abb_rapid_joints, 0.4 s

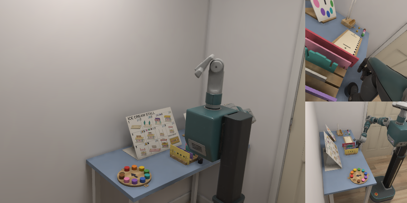R joints 40 70 -83 123 31 -99 158, 342 -346 22, 12 -2 -99, -5 -100 1, 25, tips 16 19 106, 16 76 108, 6 43 72, -10 40 62, -21 39 56. Torso joints 751. Base. Camera -730 1030 910, 73 -62 -28, -64 -77 4
MoveAbsJ [40.1,69.7,-82.7,122.9,30.6,-99.4,157.7], vmax, fine, tool0;
g_MoveTo 25.4;
Set_thumb [15.6,18.7,106.2];
Set_index [16.4,75.5,107.6];
Set_middle [6.5,42.7,71.9];
Set_ring [-9.9,40.1,61.6];
Set_little [-21.5,38.7,56.3];
Set_torso [750.9];
Set_base [0.0,0.0,0.0];

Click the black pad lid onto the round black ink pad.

MoveAbsJ [39.8,67.7,-85.8,118.5,29.1,-96.0,158.8], vmax, fine, tool0;
g_MoveTo 26.3;
Set_thumb [16.2,17.5,106.5];
Set_index [16.7,75.6,107.6];
Set_middle [5.7,43.5,74.2];
Set_ring [-9.9,40.1,65.0];
Set_little [-21.4,38.5,59.1];
Set_torso [750.1];
Set_base [0.1,0.1,0.0];
